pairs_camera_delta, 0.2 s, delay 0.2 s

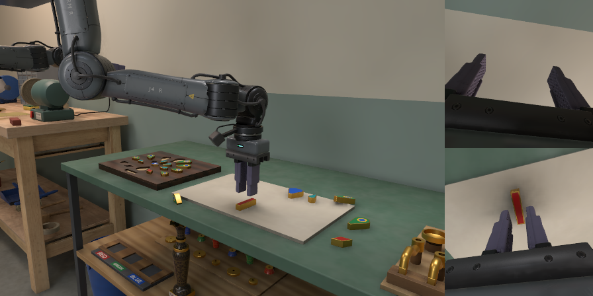R 58 97 814, -1 98 22, -71 -16 69, 24. L -419 -310 1326, 69 2 73, -71 -20 68, 94. Base. Camera 323, 1 -98 -21

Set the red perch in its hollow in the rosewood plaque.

R: position x=+0 y=+7 z=+1 rotation rx=-0.1 ry=+0.5 rz=+0.1 | L: position x=+0 y=+0 z=+0 | base forward=+0 left=+0 turn_left=+0.0
